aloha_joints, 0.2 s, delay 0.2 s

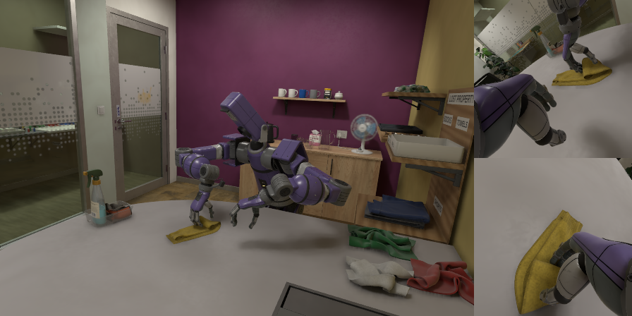R joints 123 20 -91 101 72 -89 90, 498 17 42, -37 6 -93, 92 -14 -37, 50, tips 14 15 125, 21 80 125, 4 80 125, -13 81 122. L joints 86 72 -41 107 105 -61 -32, 518 253 114, 10 -15 -98, -54 83 -18, 47, tips 15 -16 125, 21 -78 126, 4 -78 126, -12 -79 121. Torso joints 267. Base. Camera 1330 910 617, -74 -64 -22, -66 75 4
[1.497, 1.264, -0.716, 1.862, 1.840, -1.071, -0.562, 0.49, 0.015, -0.016, 0.125, 0.021, -0.078, 0.126, 0.004, -0.078, 0.126, -0.012, -0.079, 0.121, 2.151, 0.355, -1.582, 1.761, 1.254, -1.548, 1.567, 0.52, 0.014, 0.015, 0.125, 0.021, 0.080, 0.125, 0.004, 0.080, 0.125, -0.013, 0.081, 0.122, 0.267, 0.000, 0.000, 0.000]

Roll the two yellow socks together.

[1.498, 1.264, -0.716, 1.862, 1.839, -1.071, -0.562, 0.48, 0.015, -0.016, 0.125, 0.021, -0.077, 0.125, 0.004, -0.078, 0.125, -0.012, -0.079, 0.121, 2.156, 0.359, -1.587, 1.806, 1.229, -1.558, 1.609, 0.68, 0.015, 0.005, 0.125, 0.021, 0.089, 0.125, 0.004, 0.088, 0.125, -0.013, 0.089, 0.122, 0.267, 0.000, 0.000, 0.000]
